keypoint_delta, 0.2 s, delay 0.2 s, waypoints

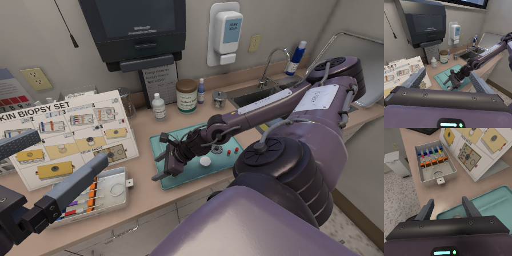R -129 534 320, -72 69 -2, -2 0 100, 69. L -179 183 137, 29 29 91, 95 5 -31, 110. Base. Head -53 45. Camera 625, 0 71 70, 100 0 0

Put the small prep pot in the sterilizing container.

R531505516502499496497499496 L499500500501500500501500500 B500500500
